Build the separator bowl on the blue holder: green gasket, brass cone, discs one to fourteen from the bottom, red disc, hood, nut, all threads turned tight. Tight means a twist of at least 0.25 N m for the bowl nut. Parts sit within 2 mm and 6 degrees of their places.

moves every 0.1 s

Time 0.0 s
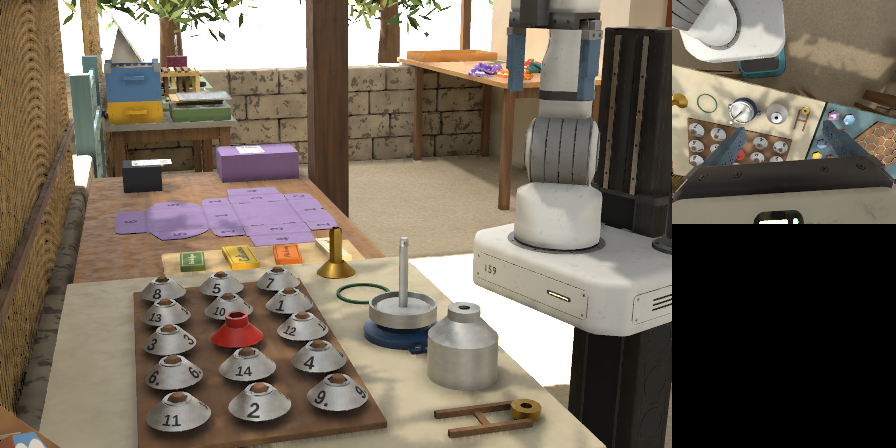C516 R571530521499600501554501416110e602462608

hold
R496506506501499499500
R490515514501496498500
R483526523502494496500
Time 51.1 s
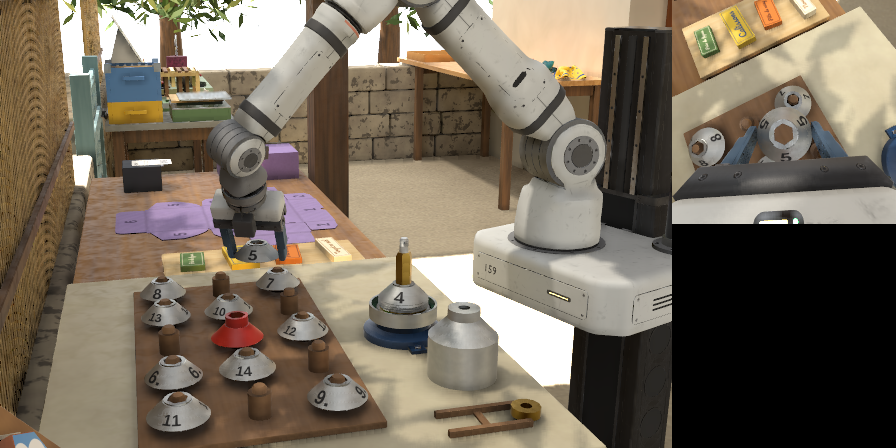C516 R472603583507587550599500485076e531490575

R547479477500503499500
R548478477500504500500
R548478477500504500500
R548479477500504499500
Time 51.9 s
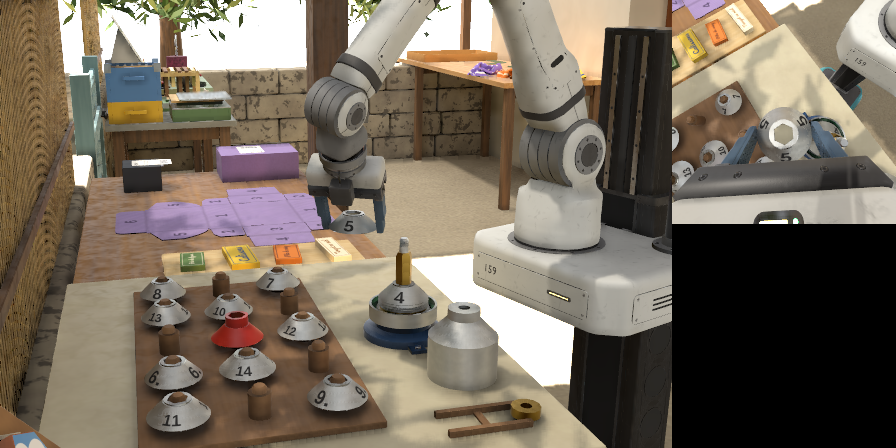C516 R511585563512586549597501476076e560472572

R548491476500503499500
R543501479500503499500
R534510483499503500500
R518514490
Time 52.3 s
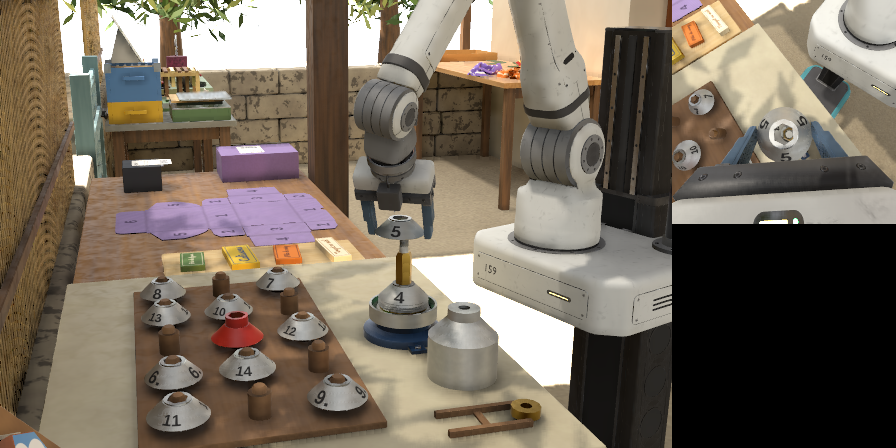C516 R528586555513587548596501472076e569469571

R506513496
R501508499
hold
hold
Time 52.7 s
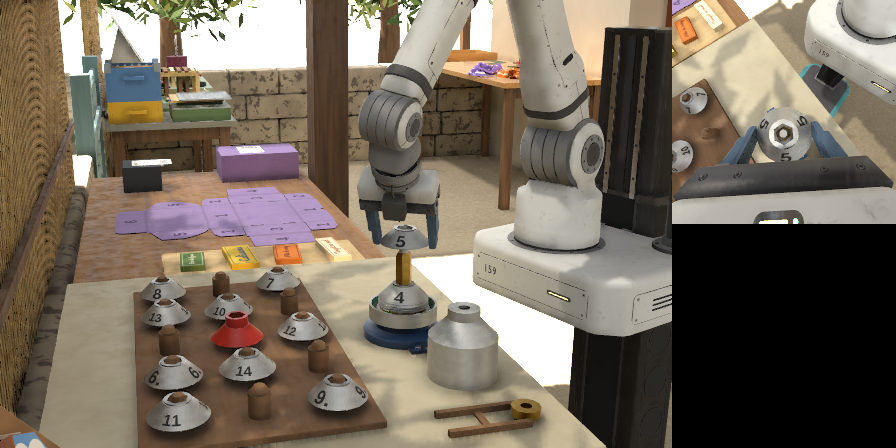C516 R528589555514587548596500472076e568470569

hold
R499510501
R500519501
R500522501
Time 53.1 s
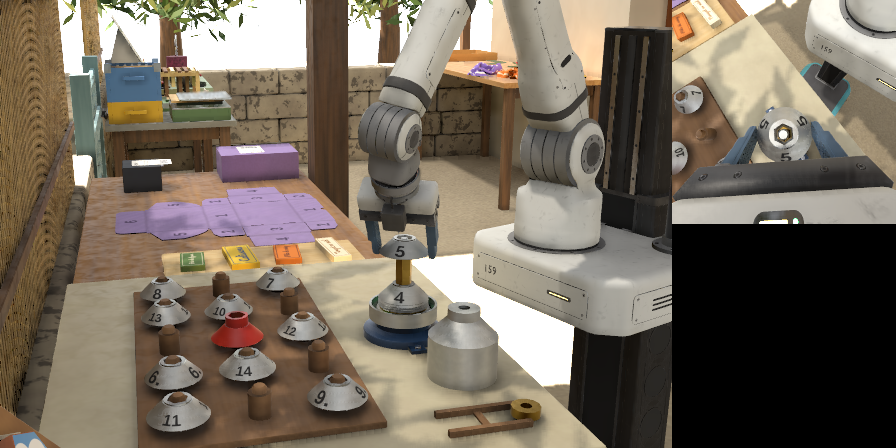C516 R528594555514587548596500472076e566471567

R500520500500500500500
R500517500
R500516500
R500520500
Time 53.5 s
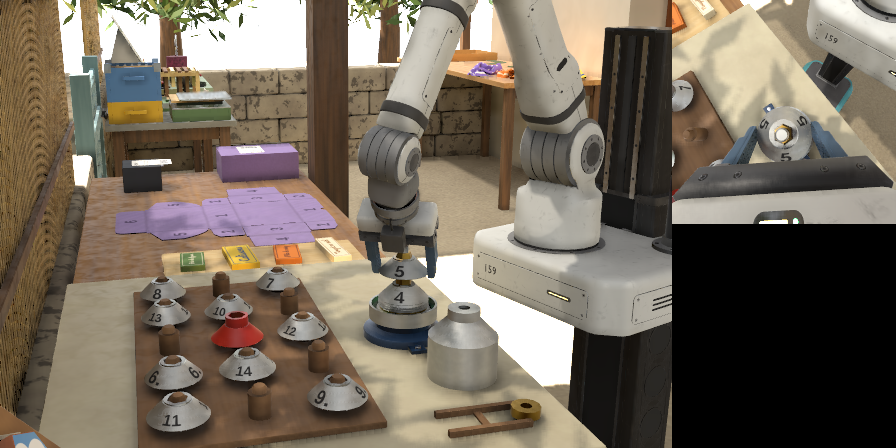C516 R528602555514587548596500472076e561475563

R500524500
R500520500
R500513500500500500513
hold
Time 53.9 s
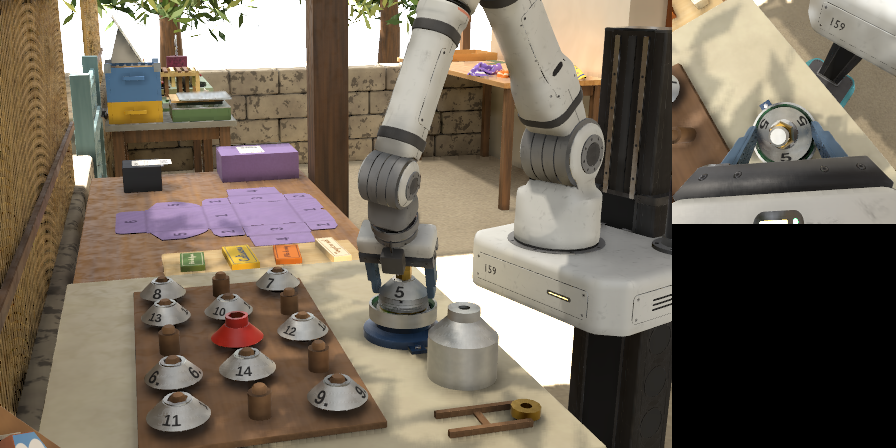C516 R528610555514587548596500472076e556479559

R500501500
hold
hold
R500500500
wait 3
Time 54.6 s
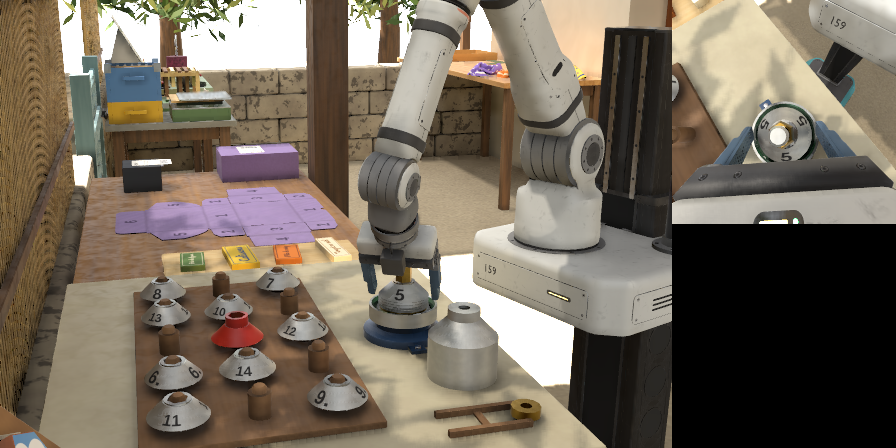C516 R528610555514587548596500472089e556479558

R499486499
R496472497
R488461493500498500500
R479459488500496500500
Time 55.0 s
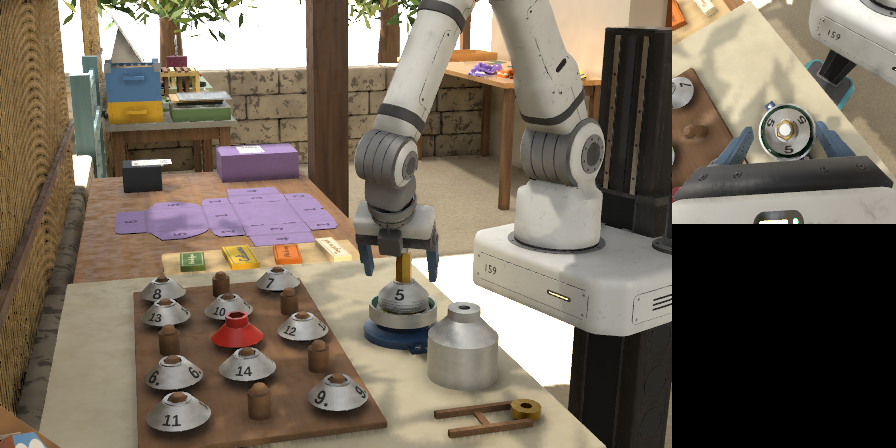C516 R526600554513587548596500473089e561475563

R468471481500493500500
R460487476500492500500
R455502473500491500500
R453510473500490500500
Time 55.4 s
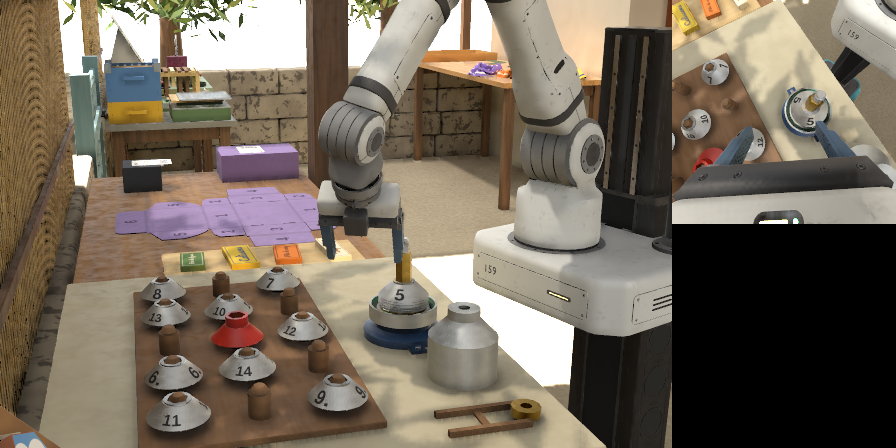C516 R510593544508587549599500484089e557478560

R454513473500490500500
R454513472500491500500
R453513472500491501500
R453513472500490501500
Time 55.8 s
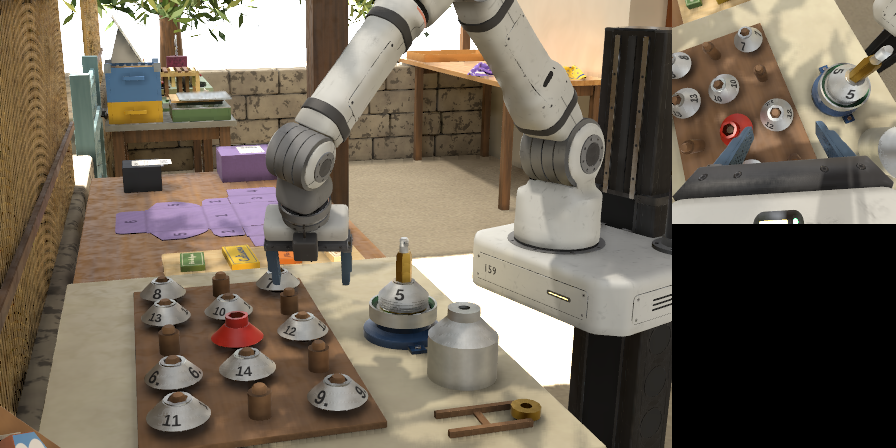C516 R490598533502587550600500497089e545490551

R453514472500490501500
R454514472500490500500
R453514473500490500500
R453513473499490501500
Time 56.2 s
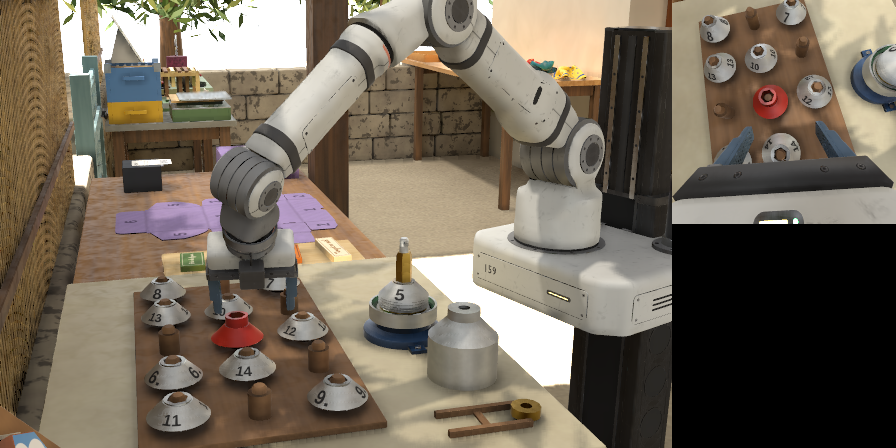C516 R470603521495586550599499511089e535505543

R453513472499491501500
R455513473500491501500
R460513476500491501500
R467512480500492501500
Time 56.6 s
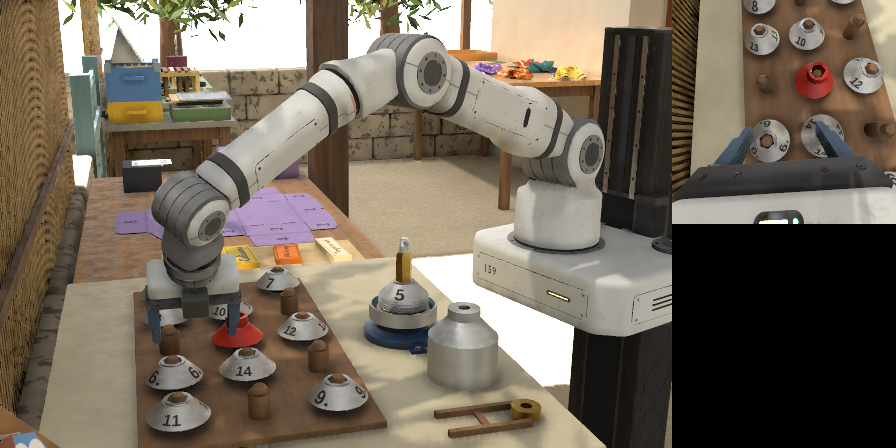C516 R452608510488586549597500524089e526525537

R480512488
R492512495
R499507499
hold
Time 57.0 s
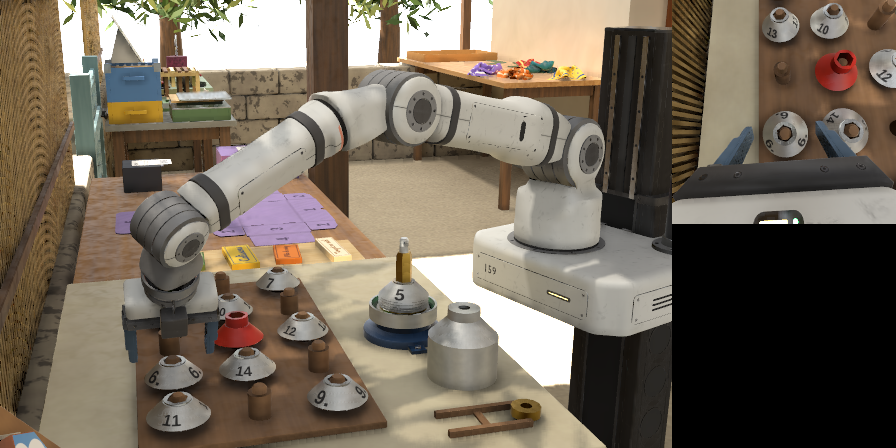C516 R446613507486586549596500527089e524535535

hold
R500500500
R500501500499499500500
R500504500499497500500
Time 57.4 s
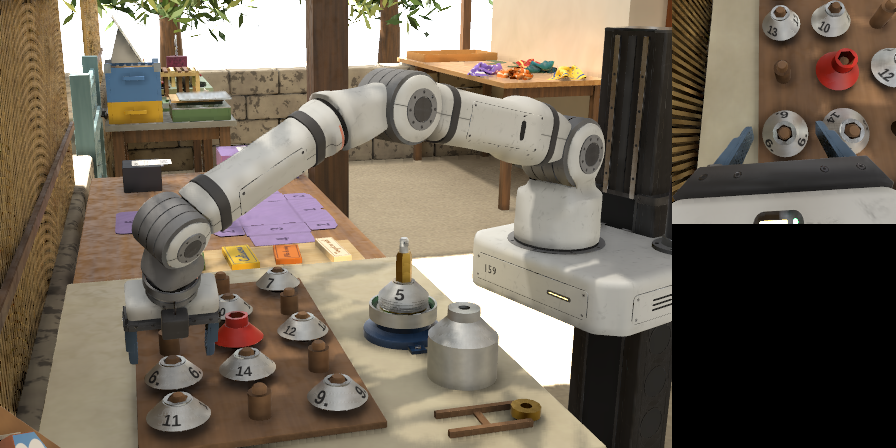C516 R446613507486587548596500528089e524534535

R500507501500495500500
R500513500500495500500
R500518500500497500500
R500516500
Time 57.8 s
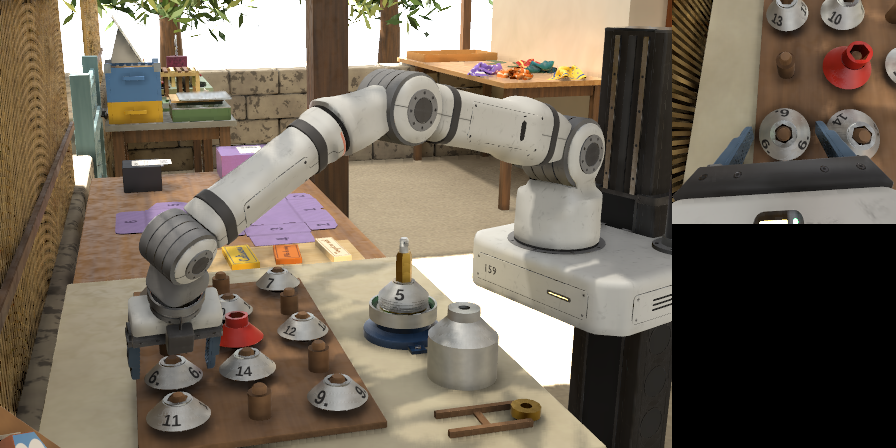C516 R446619507483587547594500534089e524535535

R500510500
R500504500
hold
hold
R500499500500500500477
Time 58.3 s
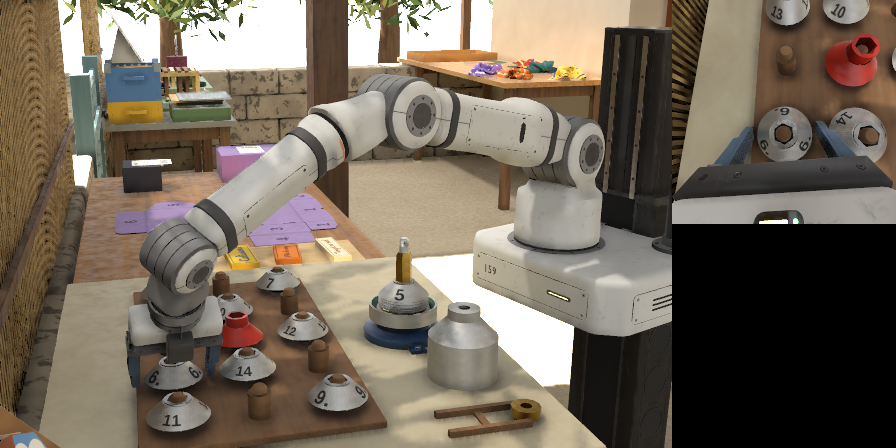C516 R446621507483587547594500534089e524536534

hold
hold
hold
hold
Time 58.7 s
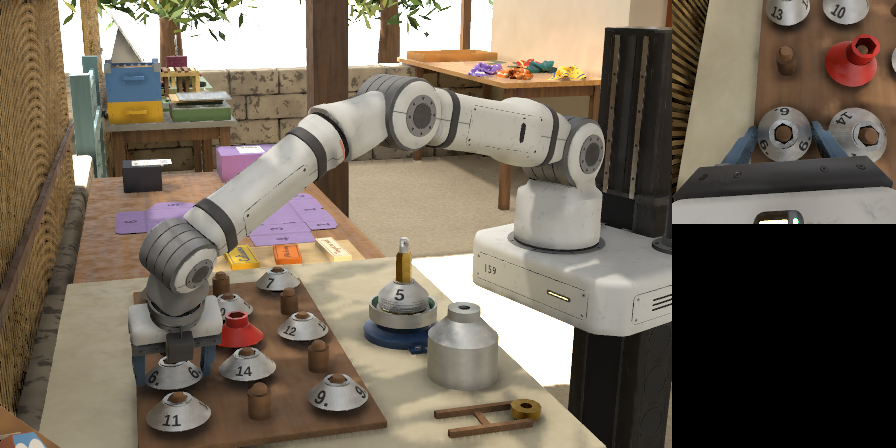C516 R446621507483587547594500534076e524536534

hold
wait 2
R500487500
R503474502
R516468509500503500500
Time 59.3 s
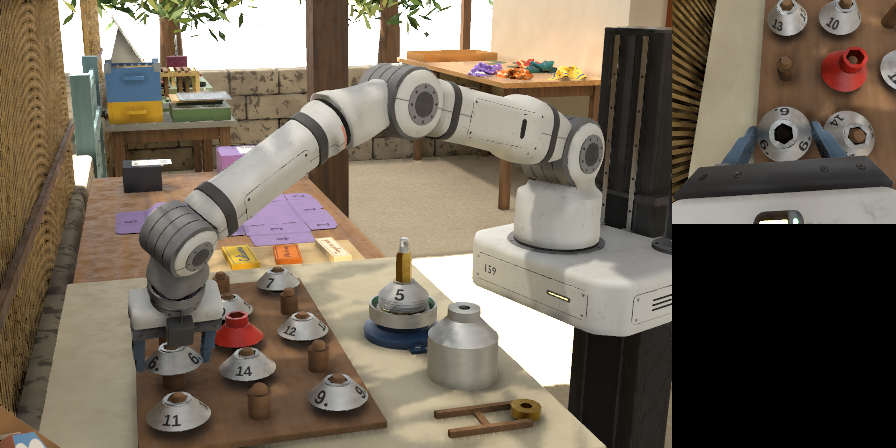C516 R447614508483587547594500533076e524533535

R530471518500507500500
R540475524500509500500
R544480527500510500500
R546482528500511499500
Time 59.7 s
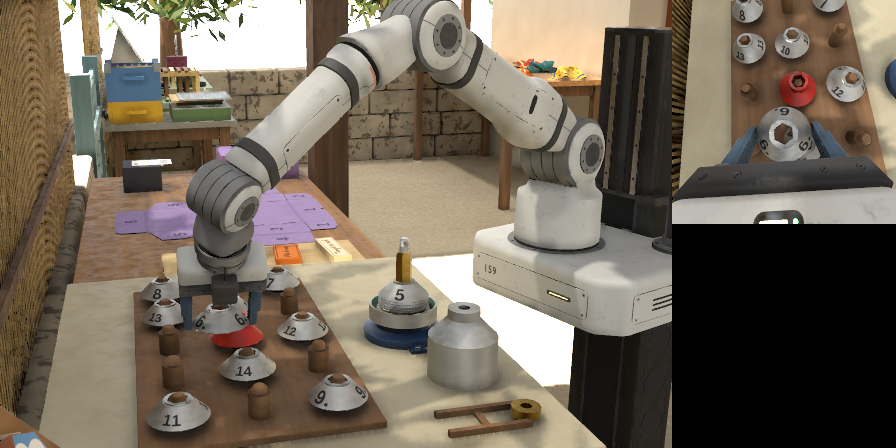C516 R464605518488587548598501521076e532511540

R546482527501511499500
R546482527501511499500
R546483527500511500500
R546483528500511500500
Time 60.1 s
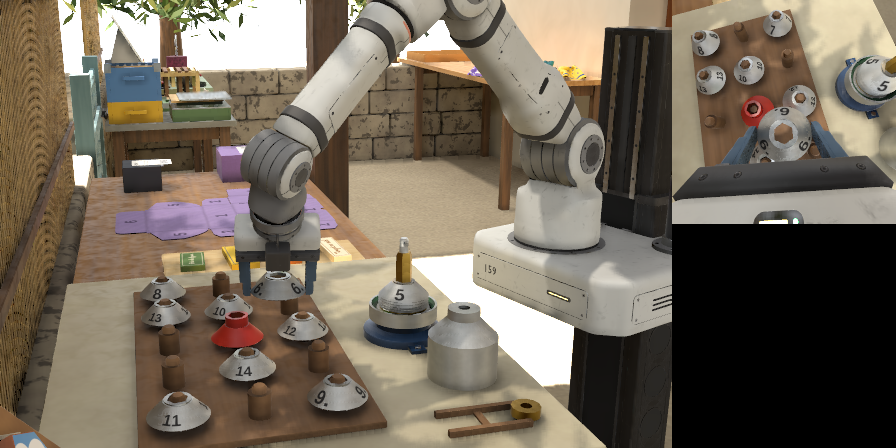C516 R484597529496587549600501506076e542494548

R546482528500510499500
R545482527500510499500
R545482527501511499500
R546483527501511499500
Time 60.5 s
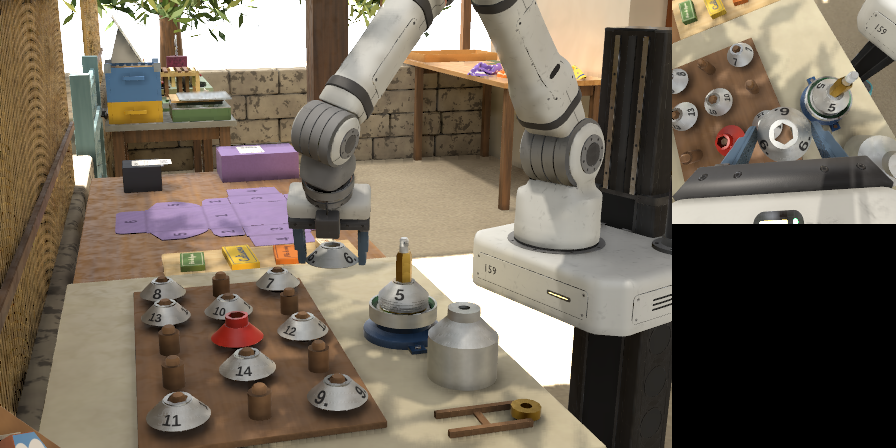C516 R503590540504587550600501491076e553481557

R546483526500511499500
R546486527500511500500
R545491527501510500500
R539498523501509499500
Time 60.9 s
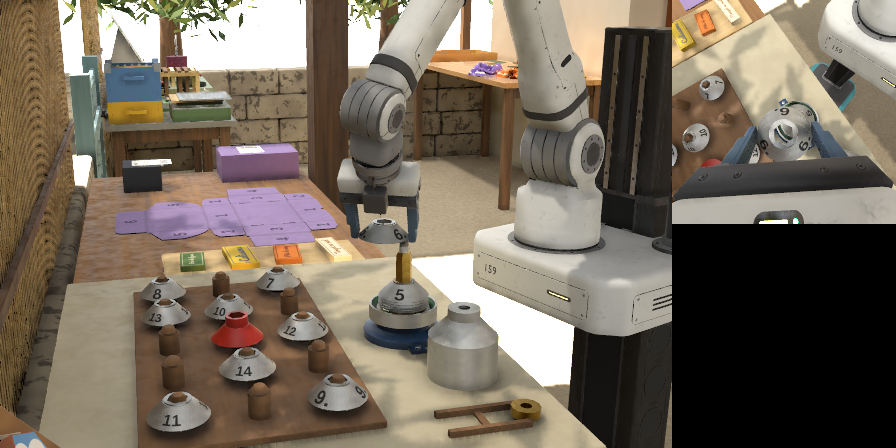C516 R522585551510587549597502476076e566471567

R530504517500507499500
R517509510500505500500
R506511503500502500500
R500508500
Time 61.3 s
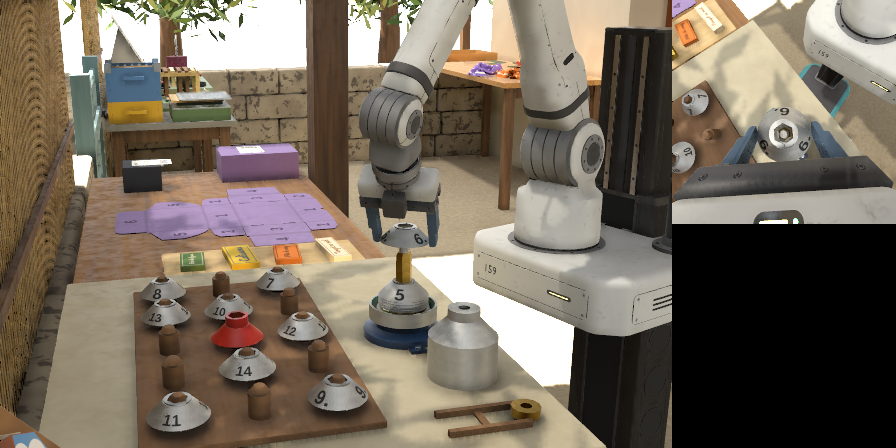C516 R528589555514587548596501471076e568470569

hold
hold
hold
R500509500
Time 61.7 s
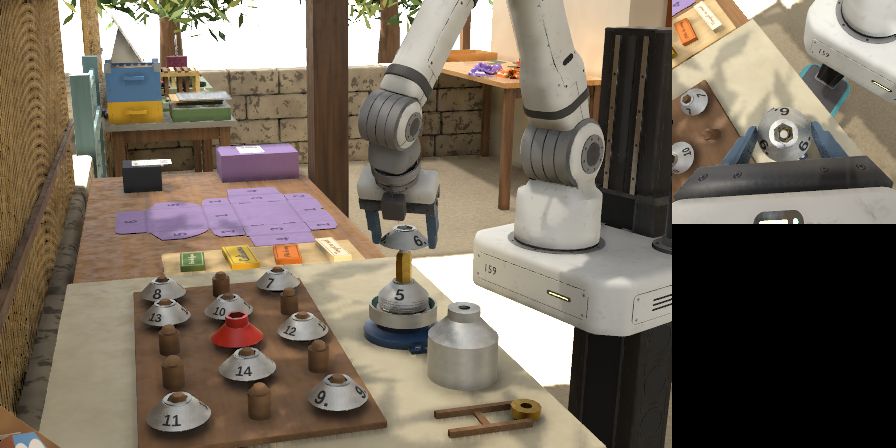C516 R528589555513587548596501471076e568470569

R500518500
R500522500
R500520500
R500516501
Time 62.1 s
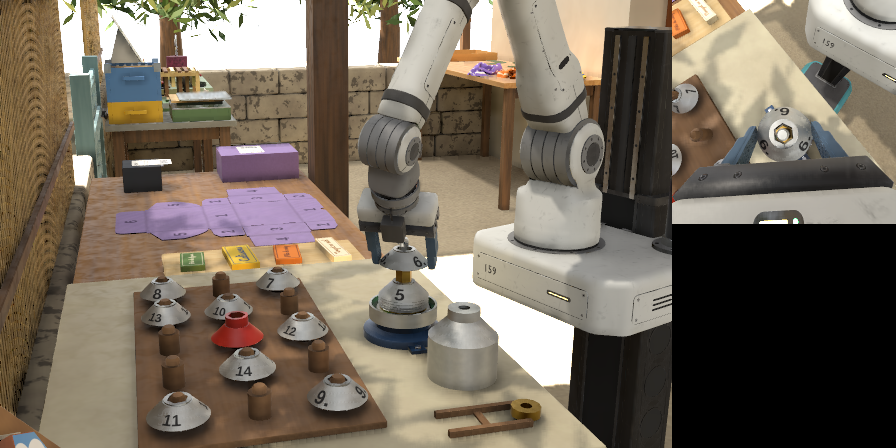C516 R528598555514587548596501471076e563473565

R500515500
R500519500
R500523500
R500519500
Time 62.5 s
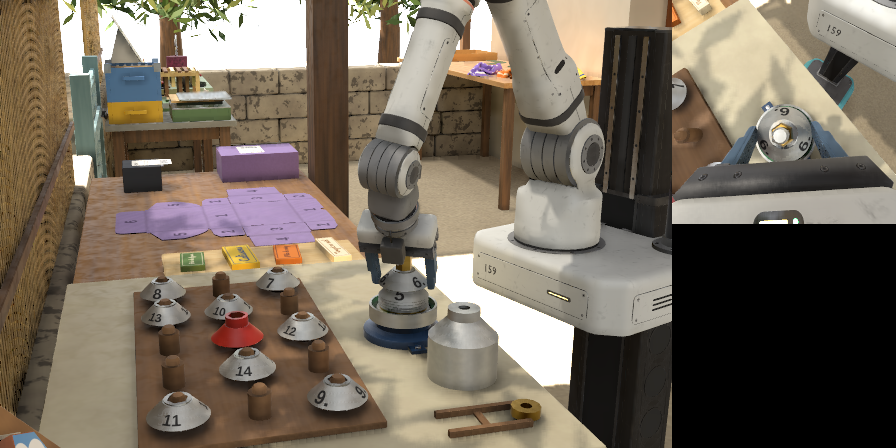C516 R528607555514587548596501471076e558477561

R500512500500501500513
R500505500
hold
hold
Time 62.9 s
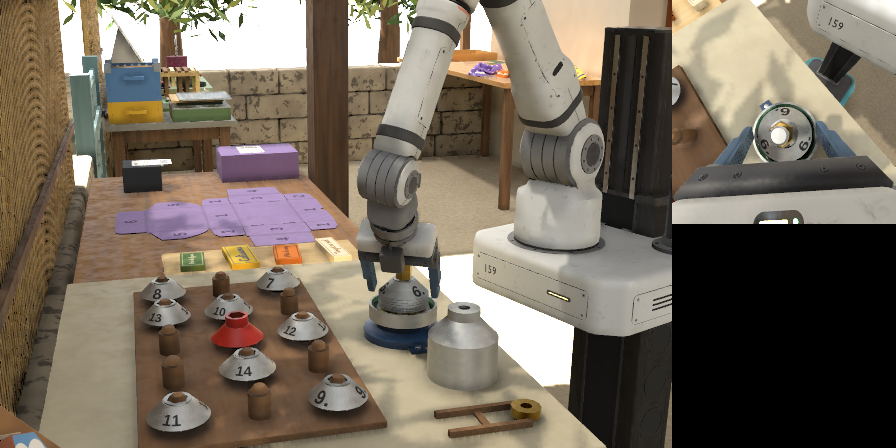C516 R528609555514587548595501470089e556479559

hold
hold
R500487501
R498473502
R493460506
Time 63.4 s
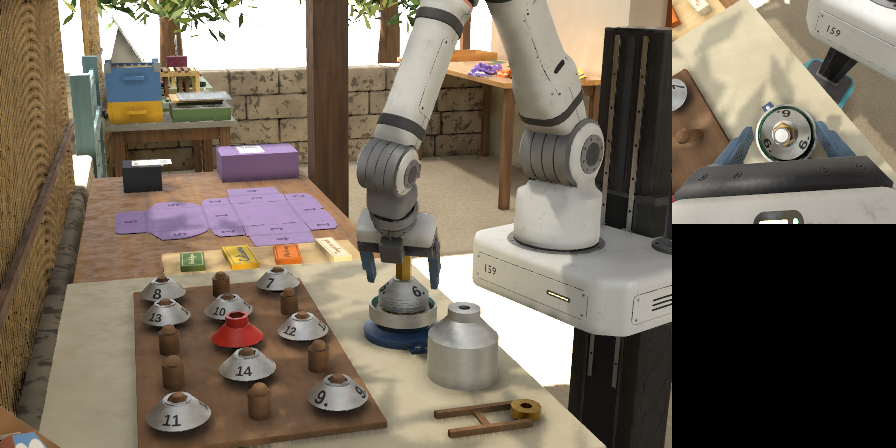C516 R528603555514587548596501470089e559476562

R488454510
R483454514500501500500
R480461518
R472483524500501500500
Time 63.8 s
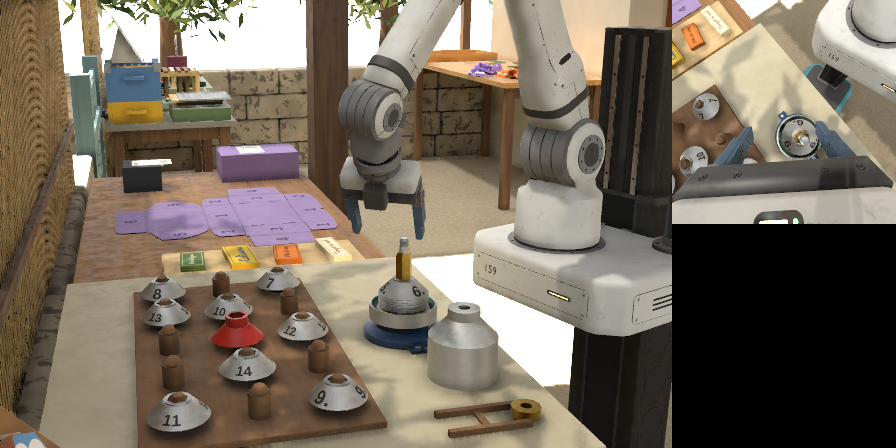C516 R521585561514587547595501469089e567469573

R465505529501502499500
R462519531501502499500
R462523530500502500500
R464524531500502501500
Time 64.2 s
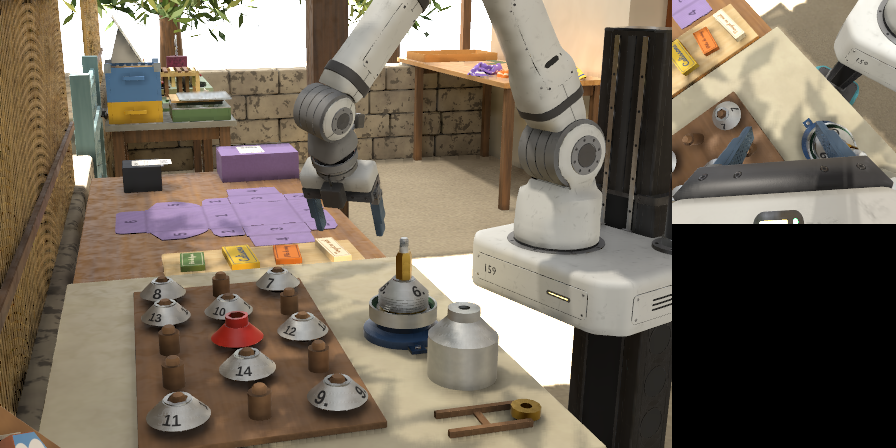C516 R506590574517587547594500466089e556473575

R463525531500502501500
R463525530501502500500
R463524530501502500500
R464524530
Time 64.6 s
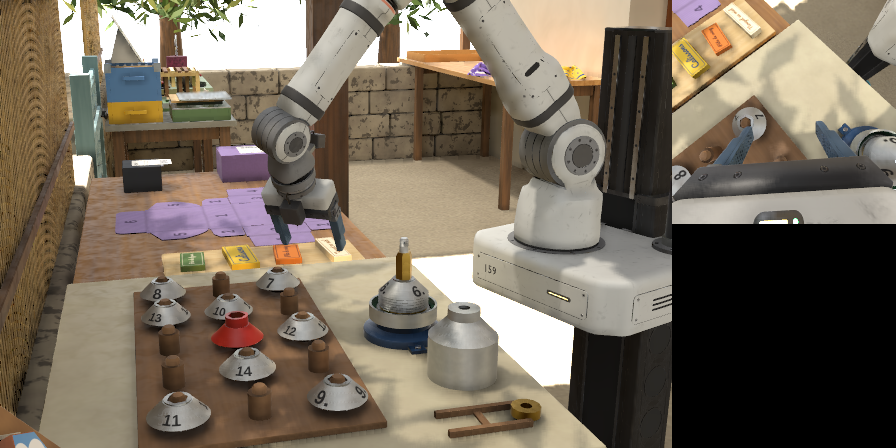C516 R491600587519586546593500463089e541481578

R465524530500501501500
R469522526500502501500
R475520520
R485516511
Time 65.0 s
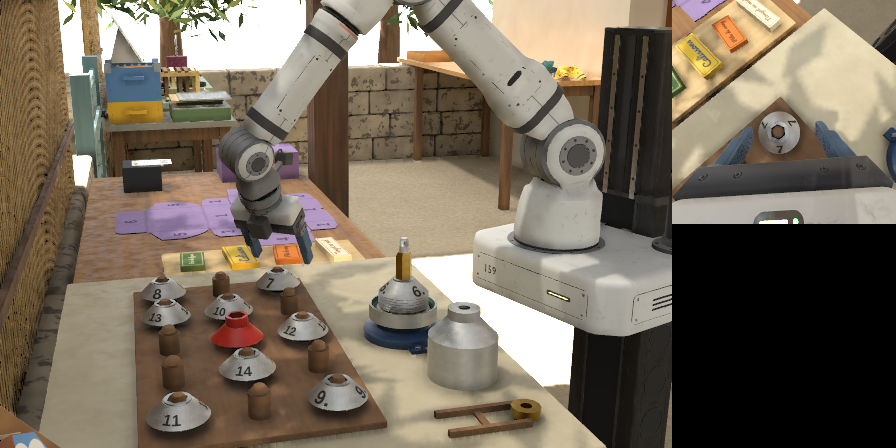C516 R478610598520587546592500461089e529490583

R494512504
R499507500
R500503500500500500500
R501500500
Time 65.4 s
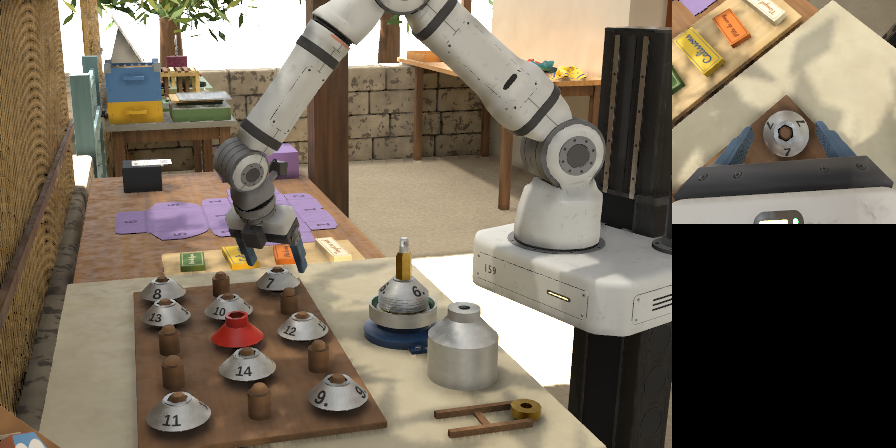C516 R476613599520587546592500461089e526493583

hold
hold
hold
R501510500500499500500
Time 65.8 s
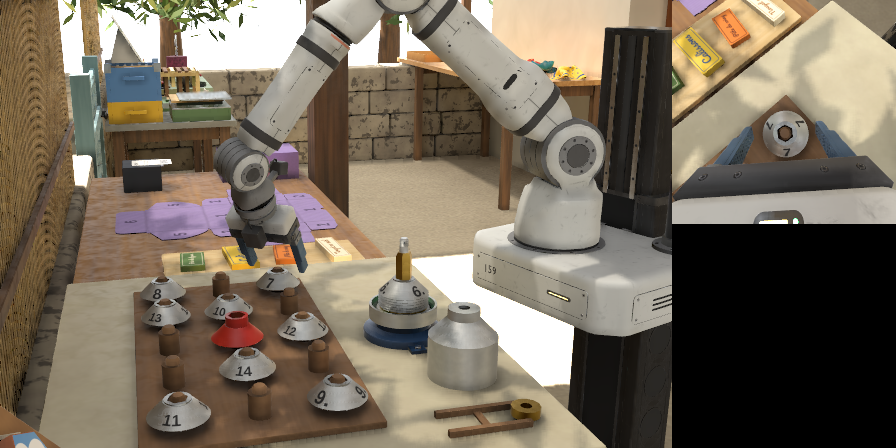C516 R477613599519587546592500461089e526493583

R501520500500498500500
R501521500
R501515500
R501508500
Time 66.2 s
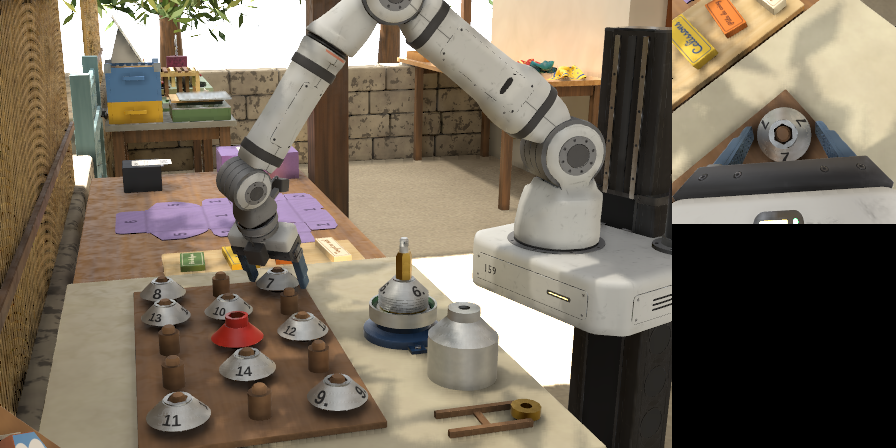C516 R477621599519587546593500463089e523497582

hold
hold
R500499500500500500477
hold
hold
